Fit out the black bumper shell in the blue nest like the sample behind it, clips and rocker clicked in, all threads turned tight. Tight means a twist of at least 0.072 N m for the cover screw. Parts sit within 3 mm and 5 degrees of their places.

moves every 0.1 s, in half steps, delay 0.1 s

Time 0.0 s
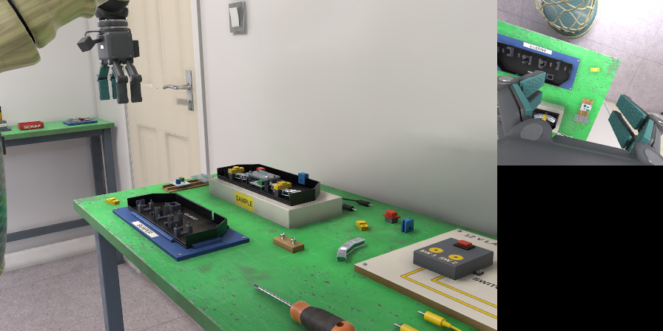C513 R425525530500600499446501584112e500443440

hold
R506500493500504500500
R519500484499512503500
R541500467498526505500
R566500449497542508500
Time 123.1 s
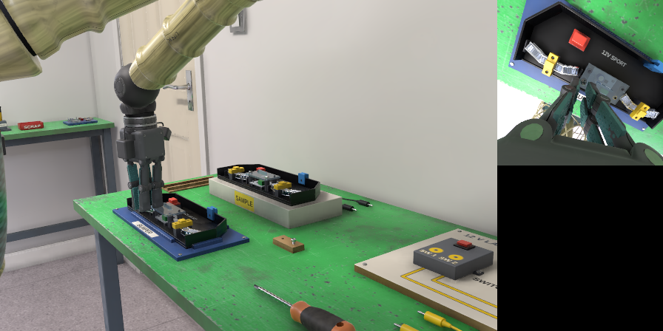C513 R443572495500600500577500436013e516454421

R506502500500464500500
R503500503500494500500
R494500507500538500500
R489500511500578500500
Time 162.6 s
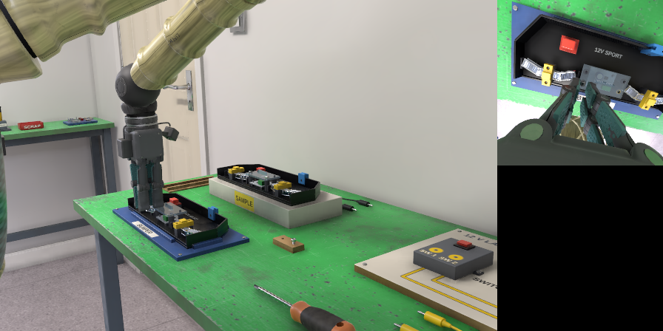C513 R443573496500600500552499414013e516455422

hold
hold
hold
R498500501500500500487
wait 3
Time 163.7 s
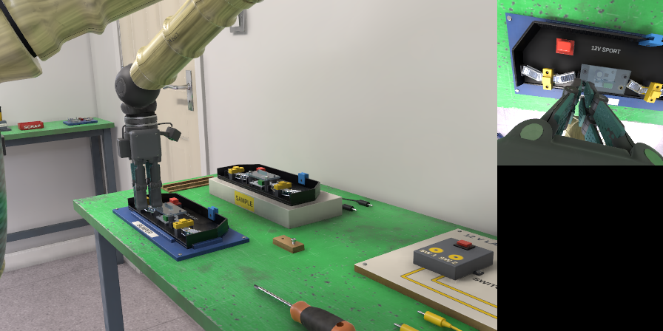C513 R443573497500600499533499406007e515454423

R499502515502596499500
R502502512502584499500
R504502509500564500510
R502502506500536500506
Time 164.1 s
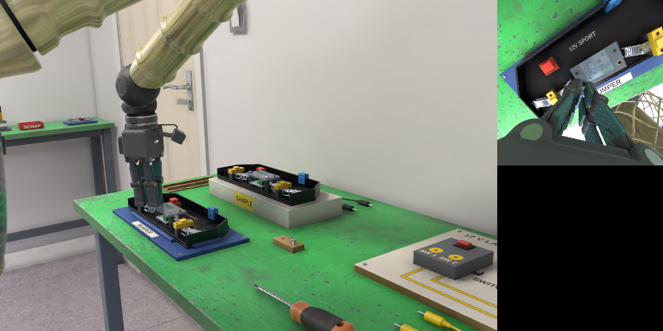C513 R443573500501600500469500405008e512451426

hold
R500502500502502499500
hold
hold
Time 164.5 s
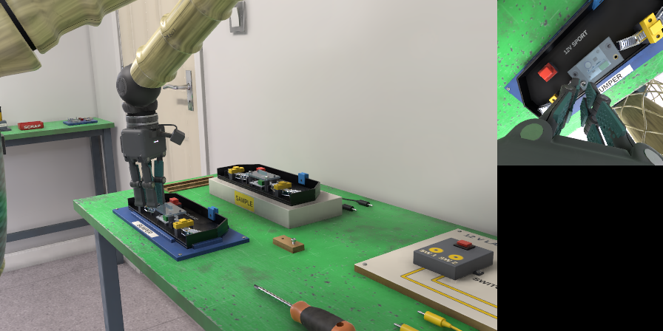C513 R443573501501600500459500409013e511450427

R498502494500458500500
R496502489500418500500
R499502485500402500500e517524483
R502502484500402500500e518524480
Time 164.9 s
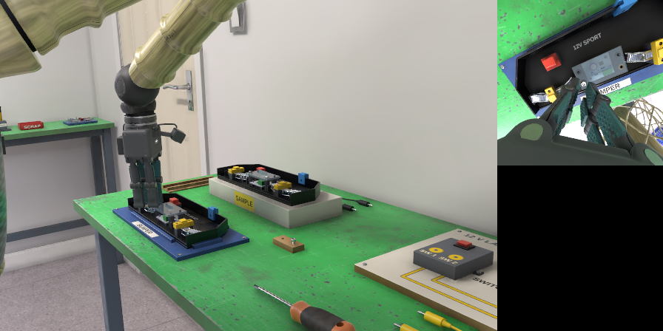C513 R443573499501600500496500400013e512451426

R504500488500416500500e515518483
R503500492500436500486
R500500496500462500500
hold
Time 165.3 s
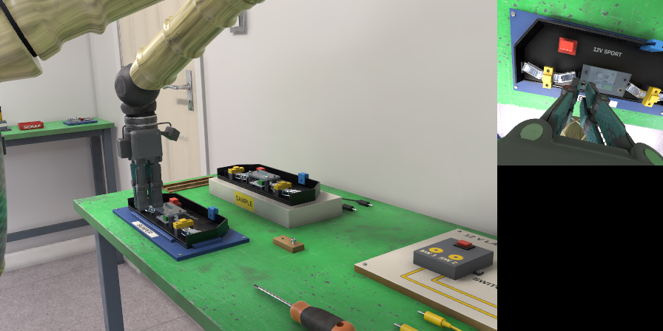C513 R443573497501600500549500413008e516455423

hold
R500500500500508500500
R498500505500542500500
R496500512500578500500
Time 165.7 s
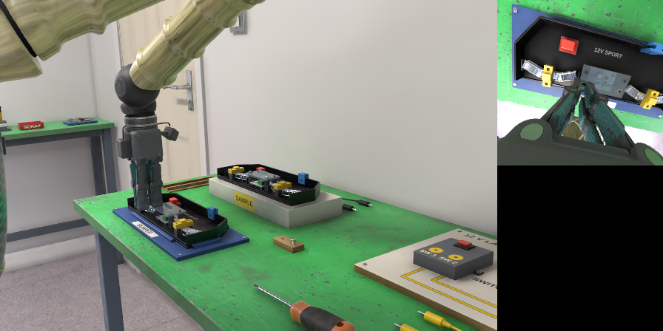C513 R443573497501600500547500412007e516455422

R498500516500594500500
R499500515500596500500e487490516
R501500513500584500500
R502500510502564499510
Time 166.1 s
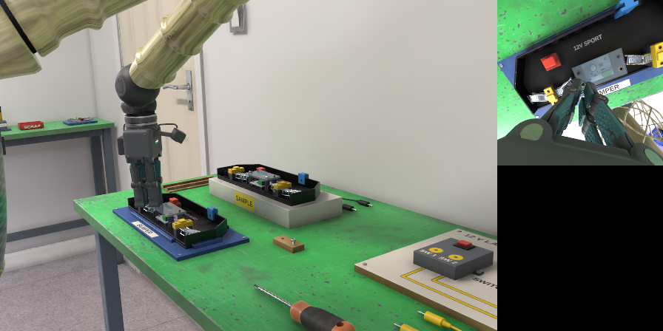C513 R443573500501600499481499402007e513452426

R500500506502536499506
hold
R500502500500502500500
hold
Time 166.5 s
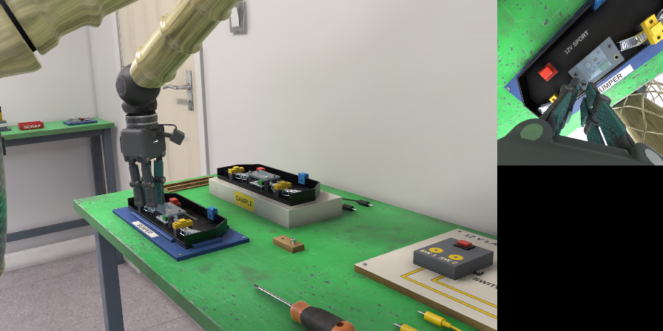C513 R443573501501600499459500409014e511450427

hold
hold
hold
hold
hold
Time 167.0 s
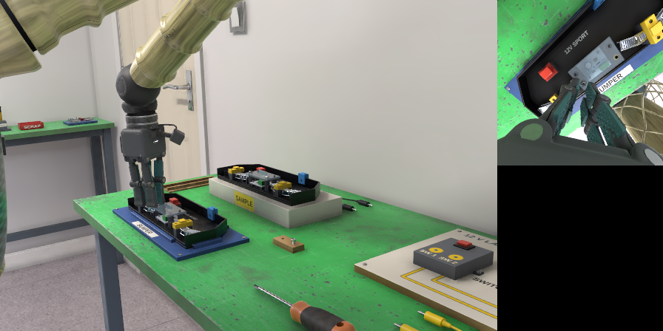C513 R443573501501600499459500409014e511450427

R500492500
R504484499
R513474490500494500500
R528470478500488500500
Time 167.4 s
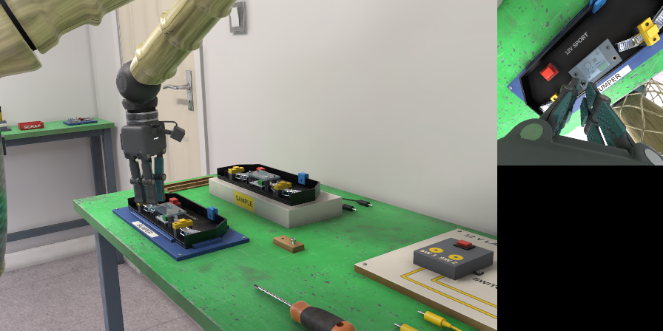C513 R444571500501600499460500408014e511449426

R552474463500478500500
R571482451500470500508
R585490442500464500500
R591496437500462500515e536522383
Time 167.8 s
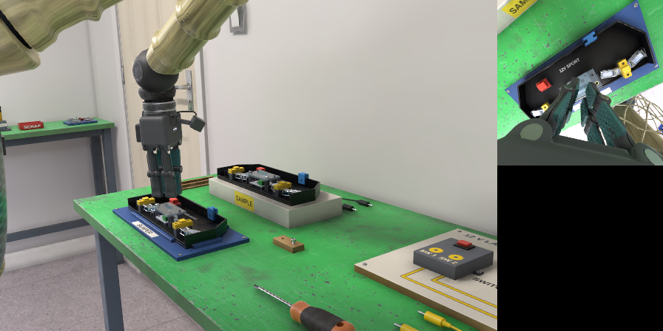C513 R456566492501600500477500403019e516447411

R591498435500460500500e532526383
R591500437497460499508e525522387
R589498438497462499500
R588500440499462498500
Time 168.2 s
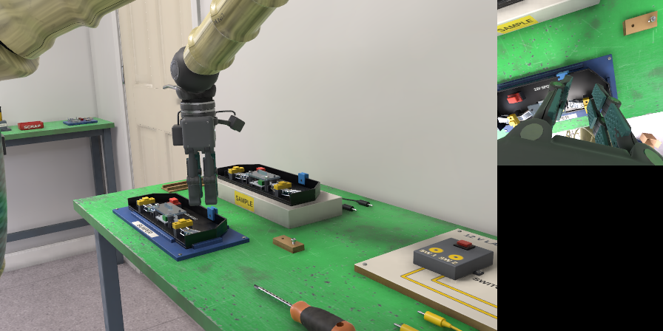C513 R476565478500600500506500400037e523452386

R588500438499462498500
R586500439499464498500
R583502442499466498500
R577506449499466498500e497528420
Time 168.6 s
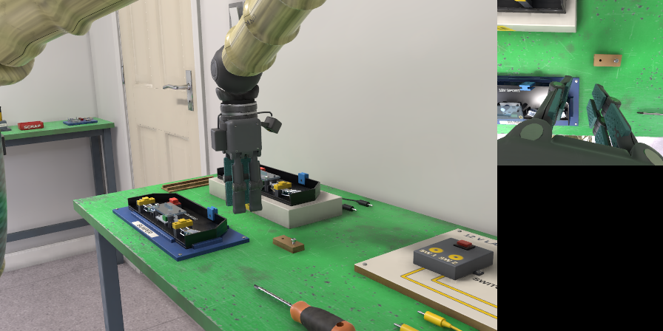C513 R494565465500600500533500406037e524456363

R564508456497472499500e497528437
R551508465497478499500
R534508478499486498500
R521506488499492498500
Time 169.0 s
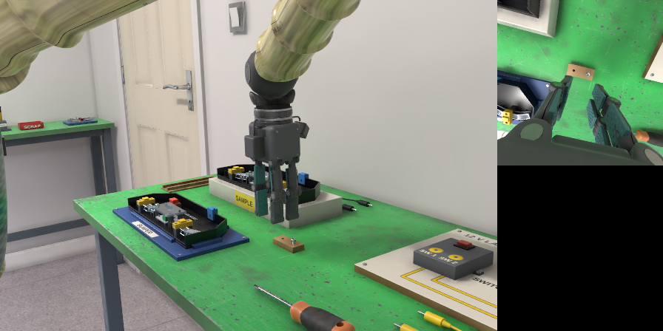C513 R508567456500600500551500414037e524462348

R510504492500496500500
R505502496500498500500
hold
hold
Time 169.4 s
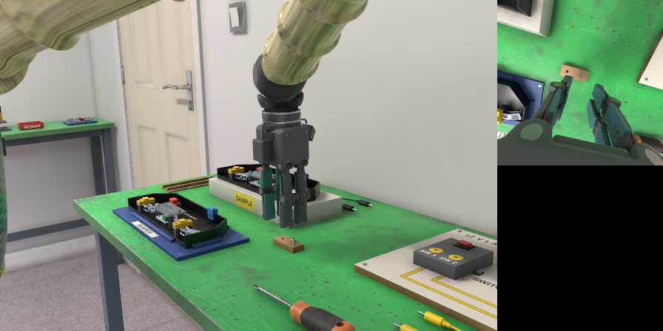C513 R510568454500600500553500415037e523463345

R498502501
R498504501
hold
hold
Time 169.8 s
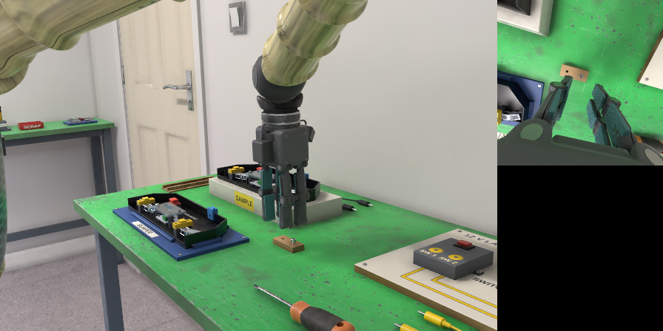C513 R510569454501600500553500415037e523463345

hold
R500500500
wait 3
R499512503500500500484
R497528503
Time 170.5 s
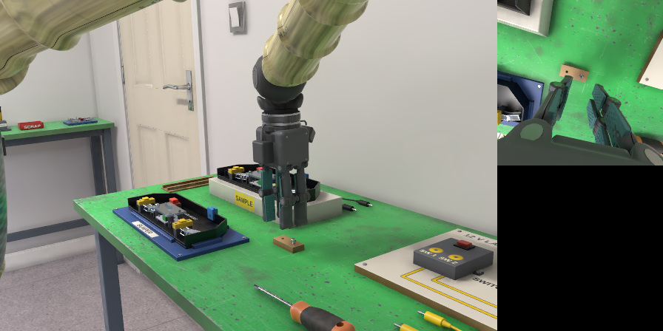C513 R510569455501600500553500415037e523463345

R497540503
R497542503
R498532501
R498520501
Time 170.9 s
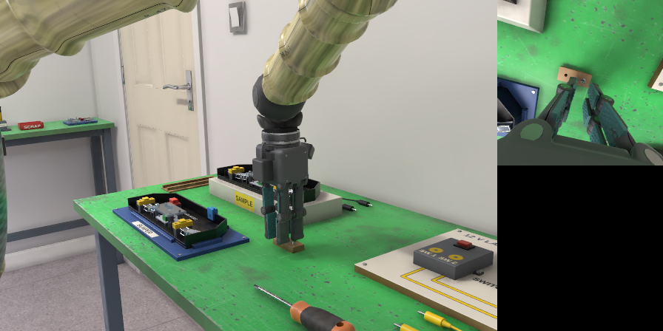C513 R509577455500600500553500415021e525466348

R500508500
hold
hold
R498500501500500500478
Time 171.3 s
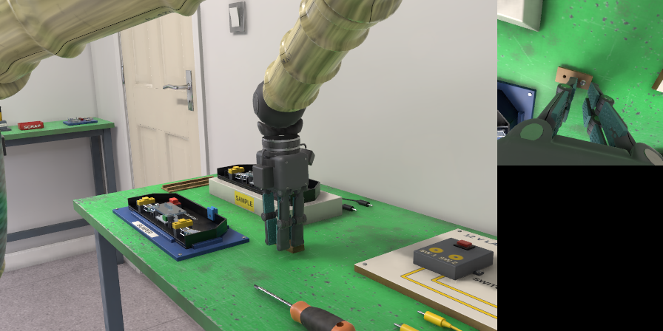C513 R509579455501600500553500415021e526467349

hold
hold
hold
hold
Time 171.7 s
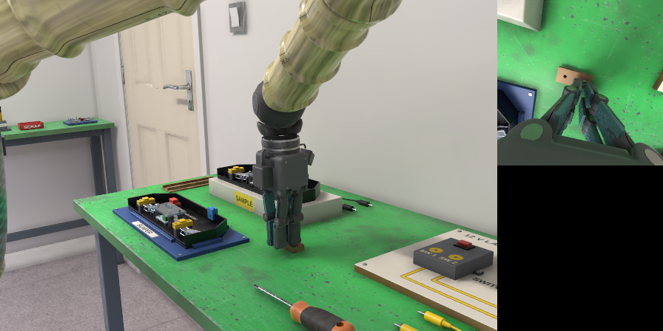C513 R509579455500600500553500415008e526467349

hold
R499490503500498500500
R497480503
R486462508500492500500
R473448513500482500500
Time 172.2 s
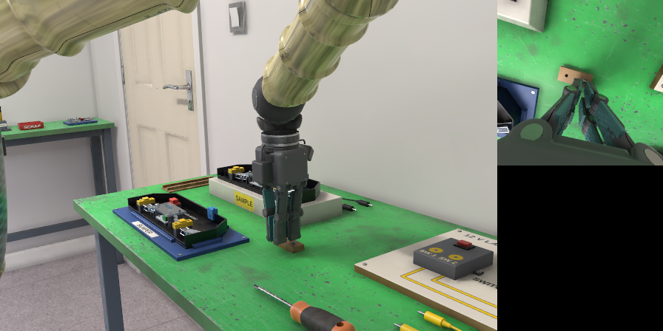C513 R509576455500600500555500416008e525466349

R455442522500468500500
R438444533498458501500e499472530
R423458540498448501500e502478551
R415474546500440500500e504482567
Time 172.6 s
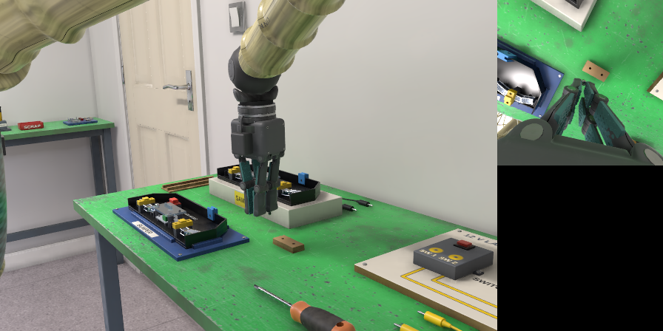C513 R498564461501600500574499433008e524460352

R410490550501436502500
R409498552501434502500
R408502551501434502500
R410502550501436502500
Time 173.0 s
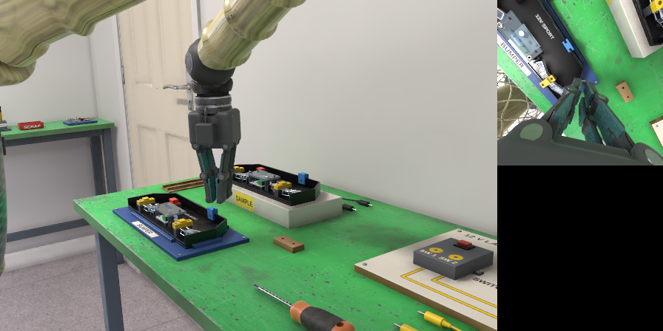C513 R479562471500600500597500475008e525456369

R417508541501444502500
R427514533501452502500e499510575
R444518522501464502500e501518558
R463522514501474502500
